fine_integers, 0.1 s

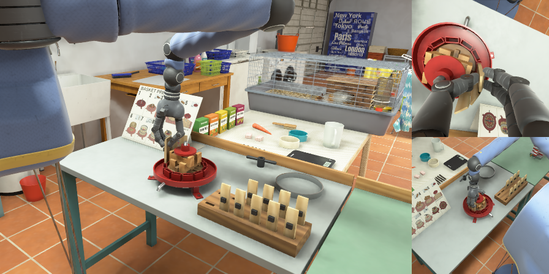R 585 121 957, -6 7 -100, -54 84 9, 3, tips 0 -12 176, 15 14 178, -15 14 178. Base. Camera -22 -906 1415, 58 74 -34, 80 -60 4
58492,12099,95688,8792,-29704,-1251,347,0,-1233,17619,1517,1375,17771,-1517,1352,17779,0,0,0

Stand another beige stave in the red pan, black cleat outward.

58508,12122,94932,8808,-29718,-1257,0,0,1376,16214,1517,-910,16682,-1517,-802,16770,0,-5,-4
